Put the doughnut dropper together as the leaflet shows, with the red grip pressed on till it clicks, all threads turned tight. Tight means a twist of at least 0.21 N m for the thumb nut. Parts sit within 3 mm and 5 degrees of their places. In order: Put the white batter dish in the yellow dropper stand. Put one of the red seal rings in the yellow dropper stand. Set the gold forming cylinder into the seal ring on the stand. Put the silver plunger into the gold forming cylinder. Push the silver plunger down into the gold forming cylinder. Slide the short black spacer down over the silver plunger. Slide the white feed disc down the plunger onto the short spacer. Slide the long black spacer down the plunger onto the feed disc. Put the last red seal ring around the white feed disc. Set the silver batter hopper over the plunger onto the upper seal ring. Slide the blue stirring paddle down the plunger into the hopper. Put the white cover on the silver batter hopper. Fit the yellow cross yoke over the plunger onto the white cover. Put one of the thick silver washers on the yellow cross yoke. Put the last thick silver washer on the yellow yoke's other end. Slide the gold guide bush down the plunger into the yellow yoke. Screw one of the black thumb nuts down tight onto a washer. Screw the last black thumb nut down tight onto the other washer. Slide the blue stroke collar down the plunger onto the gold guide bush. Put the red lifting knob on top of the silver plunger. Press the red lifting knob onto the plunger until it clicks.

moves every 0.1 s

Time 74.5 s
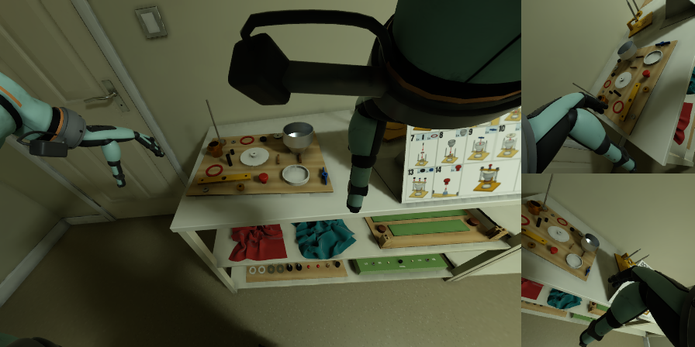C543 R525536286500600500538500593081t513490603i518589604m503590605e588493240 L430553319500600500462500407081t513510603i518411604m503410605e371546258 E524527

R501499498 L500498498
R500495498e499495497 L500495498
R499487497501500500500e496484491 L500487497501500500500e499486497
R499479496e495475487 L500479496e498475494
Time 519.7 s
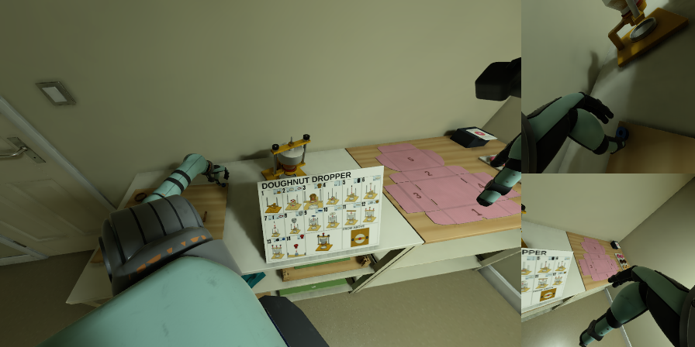C544 R577543289500600500578500562081t513490603i518589604m503590605e591491207 L448651397500600500445500416035t512484605i518436606m504436605e417600308 E552541

L499506500
L498513501
L498513501
L499510500
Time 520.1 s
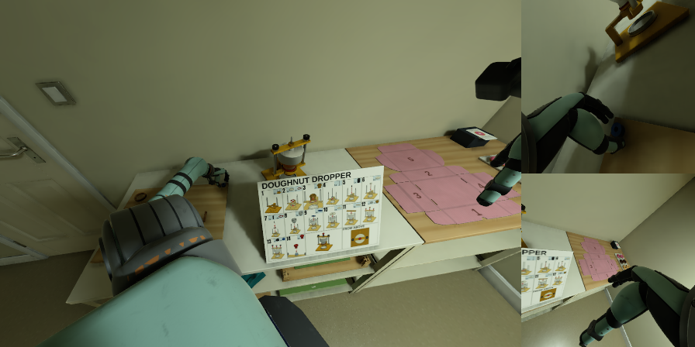C544 R577543289500600500578500562081t513490603i518589604m503590605e591491207 L447656398500600500445500416035t512484605i518436606m504436605e419602309 E552541

L500506498
L500503498
hold
L500499499
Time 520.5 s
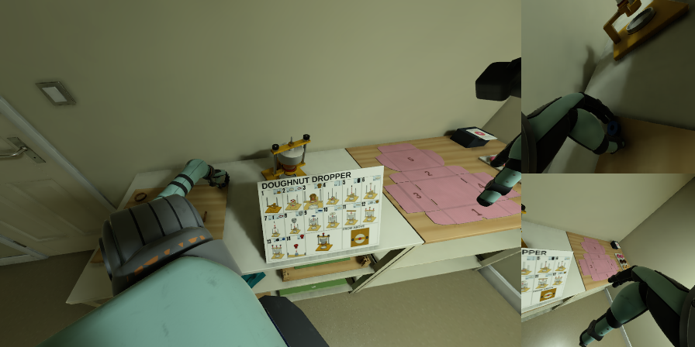C544 R577543289500600500578500562081t513490603i518589604m503590605e591491207 L447658398500600500445500416035t512484605i518436606m504436605e420603309 E552541

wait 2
Lt500497500i500504500m500503500
Lt500495500i500509500m500508500
Lt500495500i500506500m500510500
Lt500495500i500506500m500505500
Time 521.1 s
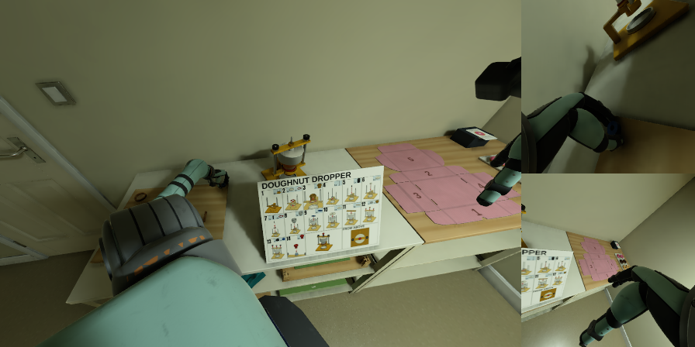C544 R577543289500600500578500562081t513490603i518589604m503590605e591491207 L447658398500600500445500416023t513480605i518443606m504444605e420603309 E552541

Lt500495500i500505500m500504500
Lt500495500
Lt500498499i500503499m500501500
Lt501495498i500505498m500502499
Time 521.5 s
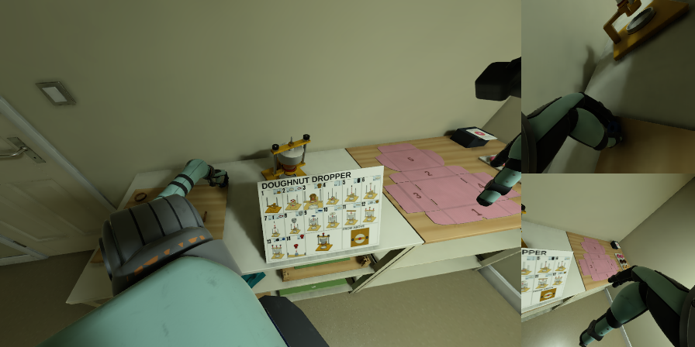C544 R577543289500600500578500562081t513490603i518589604m503590605e591491207 L447658398500600500445500416018t513477604i518447606m504446605e420603309 E552541

Lt501492498i500506498m500503499
hold
Lt500495499i500503499m500501499
Lt500496499
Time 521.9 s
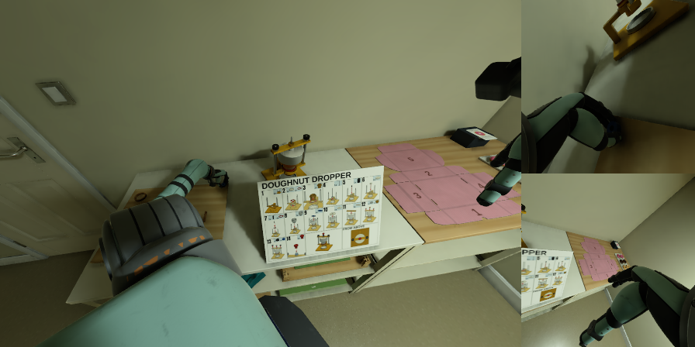C544 R577543289500600500578500562081t513490603i518589604m503590605e591491207 L447658398500600500445500416016t513476604i518448605m504447605e420603309 E552541

hold
L500497499m500501500
L500491499e500500500
L500486498
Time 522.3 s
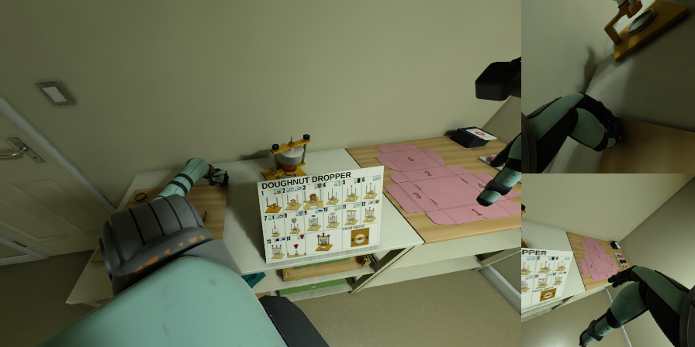C544 R577543289500600500578500562081t513490603i518589604m503590605e591491207 L447656398500600500445500416016t512476604i518448605m504447605e420603309 E552541

L499487498
L499489499
L500491499
L500494499
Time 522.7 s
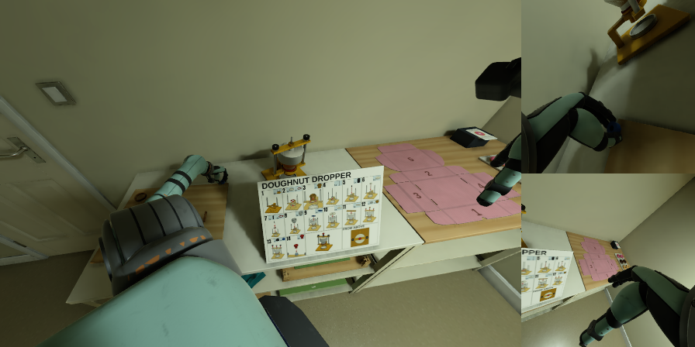C544 R577543289500600500578500562081t513490603i518589604m503590605e591491207 L447652398500600500445500416016t512476604i518448605m504447605e418602309 E552541

L500496499
hold
hold
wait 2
L506487497500501500500
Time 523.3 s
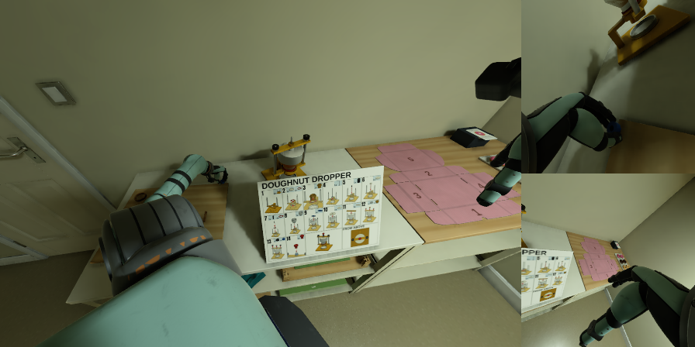C544 R577543289500600500578500562081t513490603i518589604m503590605e591491207 L447652398500600500445500416016t512476604i518448605m504447605e418601309 E552541

L514475496
L523468498t502495499m500503499
L533466501t502494499i499504499
L538466505t502493498
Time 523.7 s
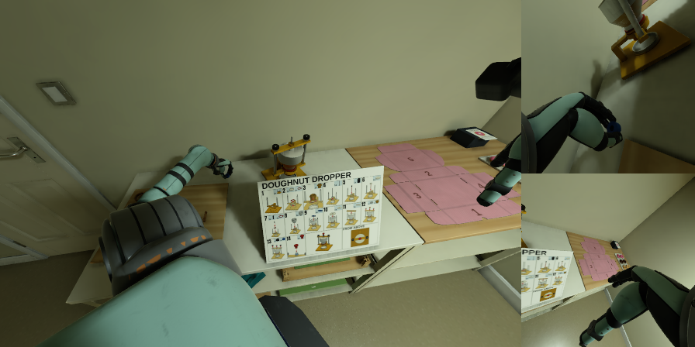C544 R577543289500600500578500562081t513490603i518589604m503590605e591491207 L457640398500600500445500417016t513476604i518448605m504447605e417597312 E552541

L540467507i499505499e512492523
L540468508e516493524
L540468508t500493498
L540468507500500500500
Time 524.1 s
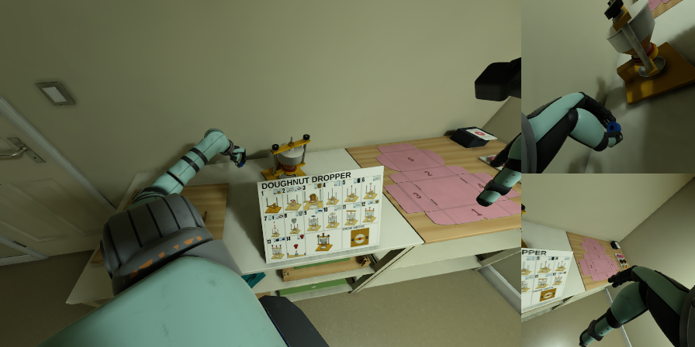C544 R577543289500600500578500562081t513490603i518589604m503590605e591491207 L475627402500600500445500417015t513476604i517448605m504447605e423593322 E552541

L540467507t500494499
L540467507t500493498
L541468507
L541468506
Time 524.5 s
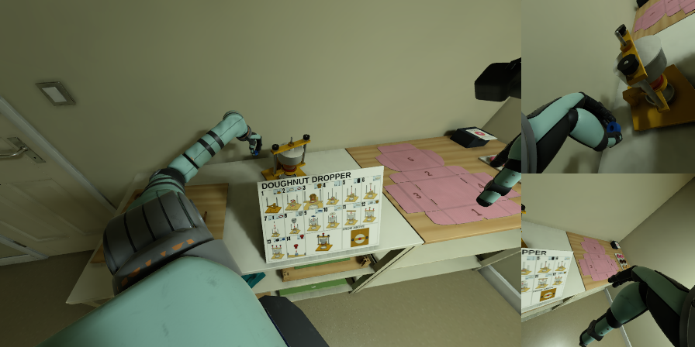C544 R577543289500600500578500562081t513490603i518589604m503590605e591491207 L493613406499600500445500417015t513476604i517448605m504447605e432587334 E552541

L540468505e531489522
L541468504
L541469503t500496499i500503499
L538471501
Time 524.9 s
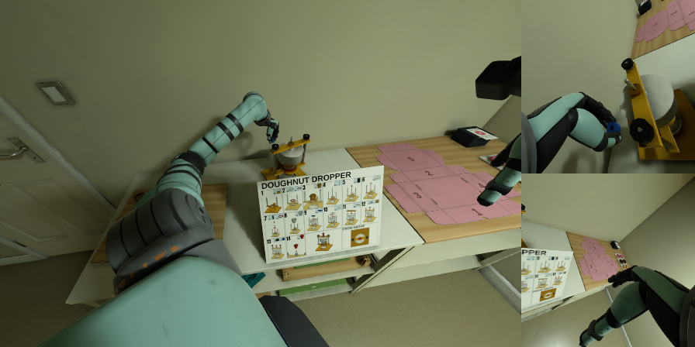C544 R577543289500600500578500562081t513490603i518589604m503590605e591491206 L511600409499600500445499417015t513476604i517448605m504447605e446580343 E552541

L534474499
L526481498
L517487498
L510492498
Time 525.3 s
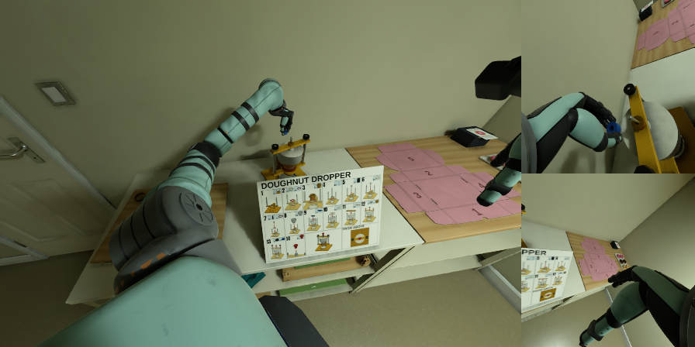C544 R576543289500600500578500562081t513490603i518589604m503590605e590491206 L523592409500600500445500417016t512476604i518448605m504447605e456576348 E552541

L505496498
L502498499
hold
hold
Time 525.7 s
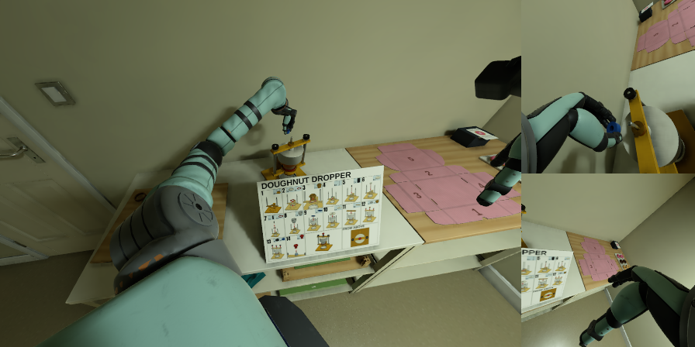C544 R576543289500600500578500562081t513490603i518589604m503590605e590491206 L524591409500600500445500417016t512476604i518448605m504447605e458576348 E552541

L500498498
hold
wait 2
L504500495501500500500
L509503491502500499500
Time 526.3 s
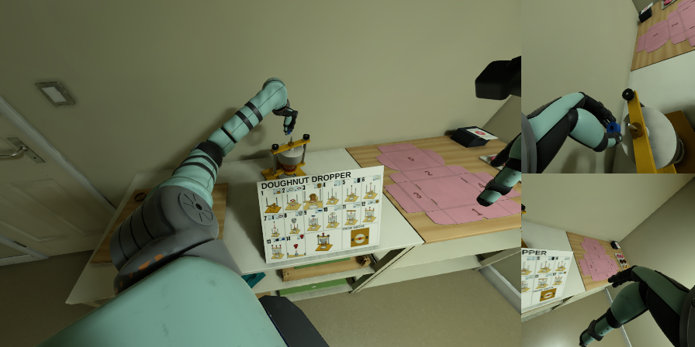C544 R576543289500600500578500562081t513490603i518589604m503590605e590491206 L526592408500600501445501417016t512476604i518448605m504447605e458576348 E552541

L510503491
L508501493501500500500
L505500495501500500500
L503500496
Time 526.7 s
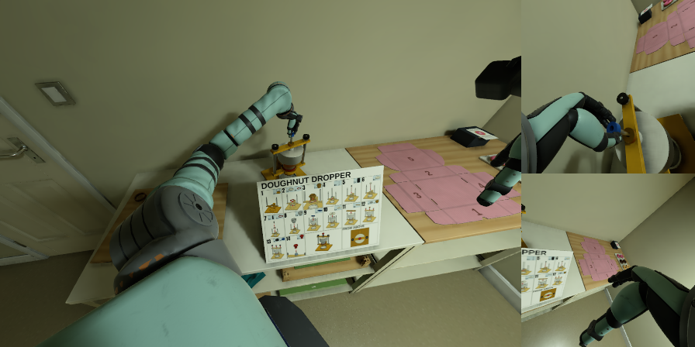C544 R576543289500600500578500562081t513490603i518589604m503590605e590491206 L529593406501600502445502417016t512476604i518448605m504447605e459578347 E552541

L501501497
L500501498
L499501499
L499502499
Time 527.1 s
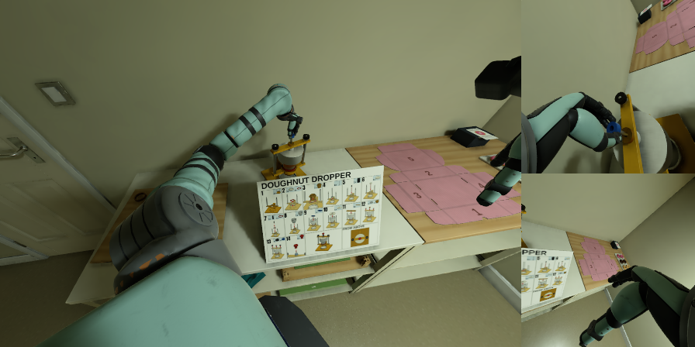C544 R576543289500600500578500562081t513490603i518589604m503590605e590491206 L529595406501600502445502417016t512476604i518448605m504447605e459579347 E552541

L500502498
L500502498
hold
hold
hold
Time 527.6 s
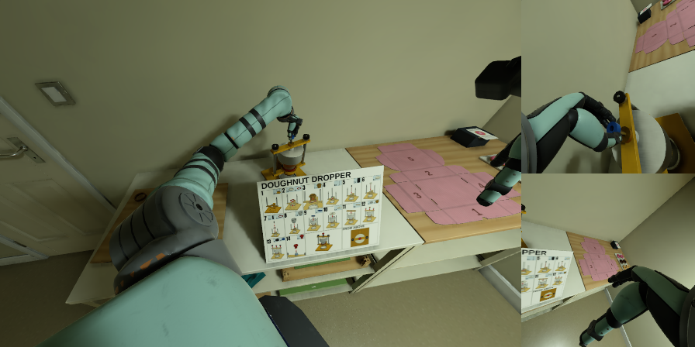C544 R576543289500600500578500562081t513490603i518589604m503590605e590491206 L529596406501600502445502417016t512476604i518448605m504447605e459579347 E552541

L500505498
L500511498
L500510499
L500507499
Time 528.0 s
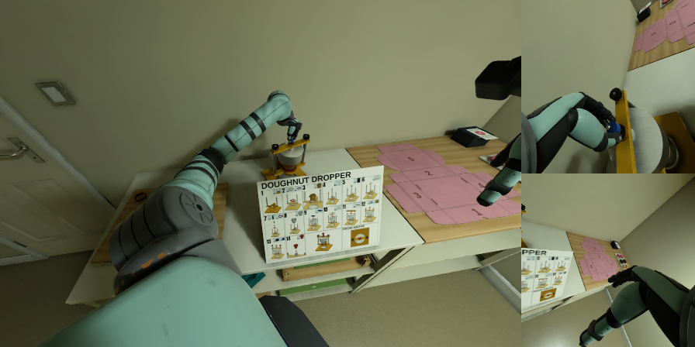C544 R576543289500600500578500562081t513490603i518589604m503590605e590491206 L529600406501600502445502417016t512476604i518448605m504447605e458581346 E552541

L500505498
L499503498
hold
hold
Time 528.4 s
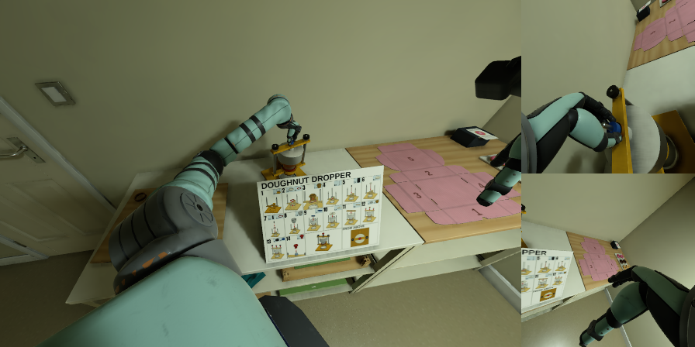C544 R576543289500600500578500562081t513490603i518589604m503590605e590491206 L529602406501600502445502417016t512476604i518448605m504447605e458582345 E552541

hold
Lt500498500i500501500m500501500
Lt500499500i500501500m500501500
Lt500501500i500499500m500499500
Lt500502500i500498500m500498500
Lt500502500i500497500m500497500
Lt500503500i500497500m500497500
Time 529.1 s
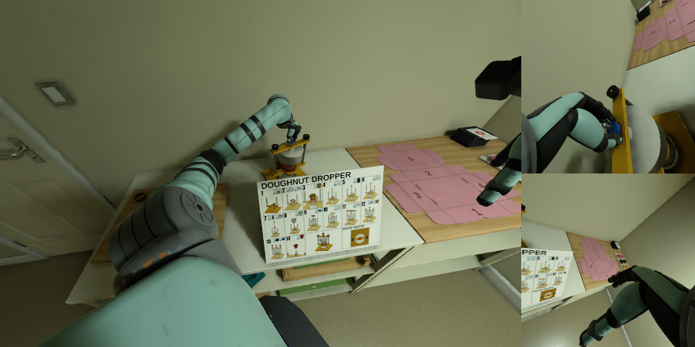C544 R576543289500600500578500562081t513490603i518589604m503590605e590491206 L529602406501600502445502417020t512478604i518446605m504446605e458582345 E552541

Lt500508500i500490500m500491500
Lt501511500i500487500m500488500
Lt501508500
Lm500494500
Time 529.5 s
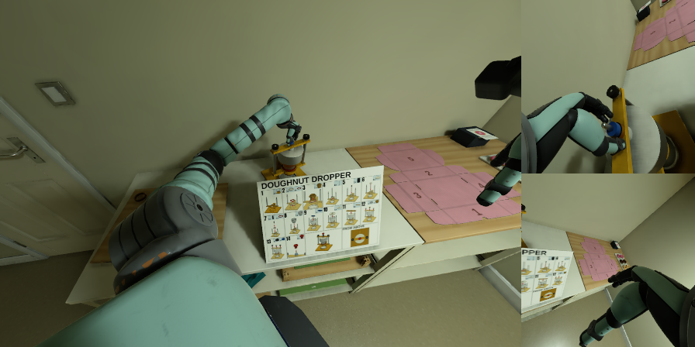C544 R576543289500600500578500562081t513490603i518589604m503590605e590491206 L529602406501600502445502417041t513487604i518434605m504434605e458582345 E552541

Lt500502500
hold
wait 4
L500491498
L500479498
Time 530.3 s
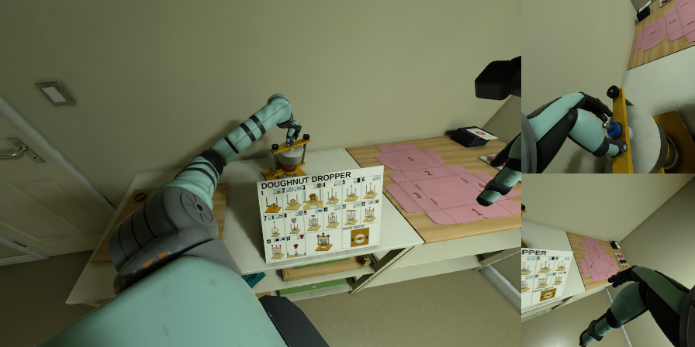C544 R576543289500600500578500562081t513490603i518589604m503590605e590491206 L529601406501600502445502417045t513489604i518432605m504432605e458582346 E552541

L499474497
L496477496500501500500
L488484491500503500500e490497499
L478491484500505499500e477502495
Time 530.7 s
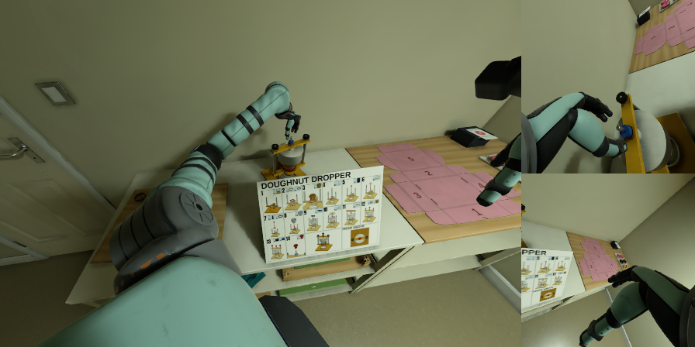C544 R576543289500600500578500562081t513490603i518589604m503590605e590491206 L527593404501600502443502418045t513489604i518432605m504432605e456578347 E552541

L468497479500508499500e464503490
L460502474499511500500e456504485
L456504473499512501500e455505481
L455507473499514501500e457508477
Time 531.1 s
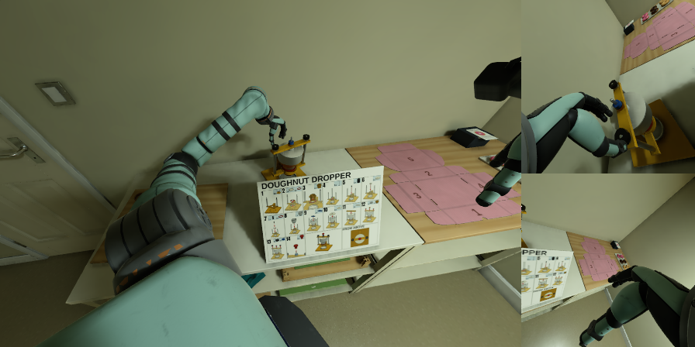C544 R576543289500600500578500562081t513490603i518589604m503590605e591491206 L511593394502600502431503427045t513489604i518432605m504432605e438580340 E552541

L455508473499515501500e462511474
L456509474499514501500e465513471
L455510474499514501500e468512469
L454510474499514501500e471512468
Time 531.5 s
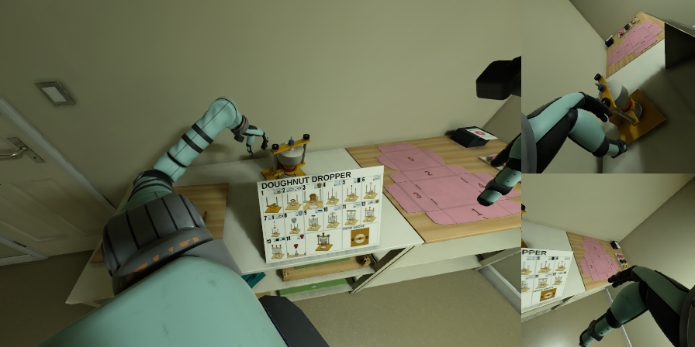C544 R577543289500600500578500562081t513490603i518589604m503590605e591491207 L491598383502600502417502444045t513489604i518432605m504432605e422586327 E552541

L454510474499514501500e475511468
L455512473499514501500e477510467
L457513472499513501500e480509466
L458516473499513501500e483509466
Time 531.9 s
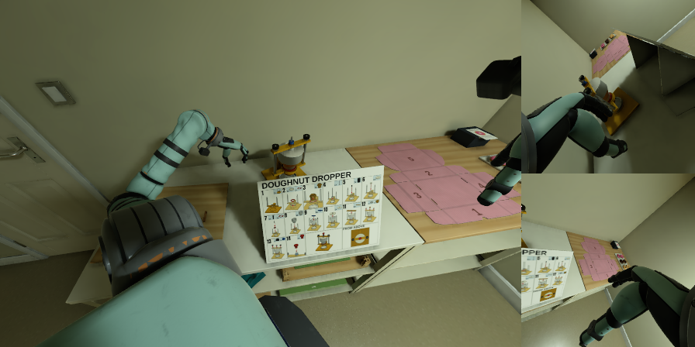C544 R577543289500600500578500562081t513490603i518589604m503590605e591491207 L472603372501600501407502462045t513489604i518432605m504432605e412591311 E552541

L458518472499513501500e485508465
L460521471499513501500e487508465
L461522471499513501500e489507465
L461523472499513501500e491505466
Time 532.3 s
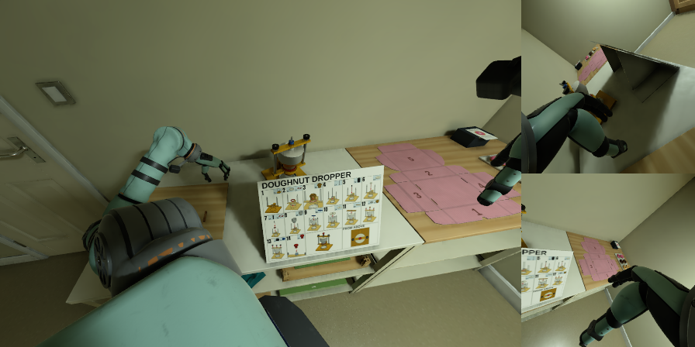C544 R577543289500600500578500562081t513490603i518589604m503590605e591491207 L452614358501600501401501484045t513489604i518432605m504432605e405596292 E552541

L462523472499513501500e493504467
L462524471499512501500
L462524471500512500500
L461523471500513500500
